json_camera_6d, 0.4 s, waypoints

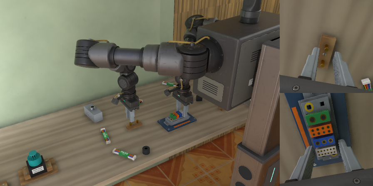R 215 97 1413, 3 86 51, -50 -43 75, 44. L -48 122 1360, 3 86 50, -50 -42 76, 26. Base. Camera 858, -3 -86 -51
{"right": {"position": [0.215, 0.097, 1.413], "rotation": [-0.868, 0.273, -0.415, -0.496, -0.430, 0.755], "gripper": 0.044}, "left": {"position": [-0.048, 0.122, 1.360], "rotation": [-0.867, 0.273, -0.417, -0.497, -0.424, 0.757], "gripper": 0.026}, "base": [0.000, 0.000, 0.000]}

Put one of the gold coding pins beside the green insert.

{"right": {"position": [0.215, 0.097, 1.413], "rotation": [-0.868, 0.273, -0.415, -0.496, -0.430, 0.754], "gripper": 0.044}, "left": {"position": [-0.051, 0.147, 1.373], "rotation": [-0.867, 0.273, -0.417, -0.497, -0.424, 0.757], "gripper": 0.026}, "base": [0.000, 0.000, 0.000]}
